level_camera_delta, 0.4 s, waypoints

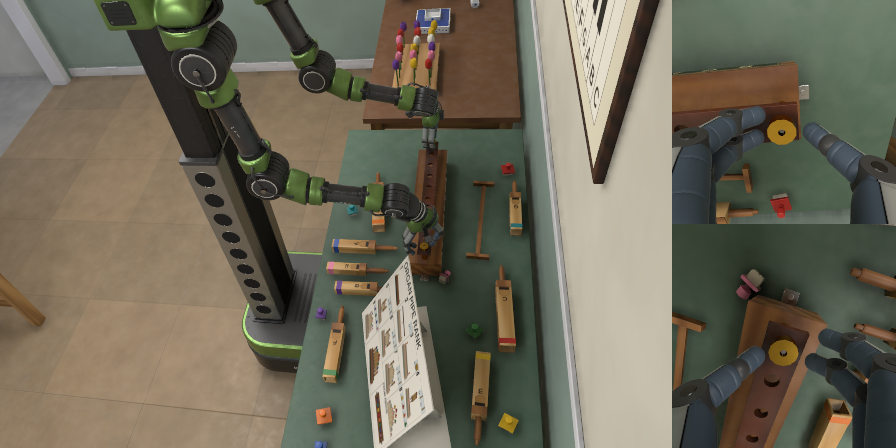R 66 1357 1045, 1 100 0, -97 1 -23, 41, tips 0 -26 145, 12 39 147, -12 26 146. L 138 1356 1495, 1 100 0, 34 -1 94, 34, tips 0 26 145, 12 -25 146, -12 -25 146. Base. Camera 1481, -11 76 64, 99 14 0

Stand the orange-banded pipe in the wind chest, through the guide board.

R501500499500500500493t500500499i500487500m500500500 L501466499500500500501t500500500i500500500m500499500 B500500500
